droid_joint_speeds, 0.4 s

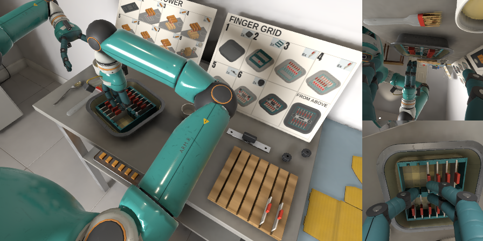R joints 124 48 -64 103 102 -100 22, 463 -25 91, 2 4 -100, 46 89 5, 12, tips 0 -15 145, 12 14 146, -12 15 147. L joints 119 50 -84 28 -21 112 -7, 604 165 123, -41 -77 -49, 90 -44 -5, 126, tips 0 75 146, 12 -73 146, -12 -73 146. Torso joints 340. Camera 68 -328 594, 61 15 -78, 29 -96 4

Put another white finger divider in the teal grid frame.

[-0.24, 0.83, 0.21, 0.69, 0.22, 0.01, -0.24, 0.90, 0.000, 0.000, 0.000, 0.000, 0.000, 0.000, 0.000, 0.000, 0.000, -0.01, -0.01, 0.00, -0.01, 0.00, 0.00, -0.01, 0.00, 0.000, 0.000, 0.000, 0.000, 0.000, 0.000, 0.000, 0.000, 0.000, 0.003]
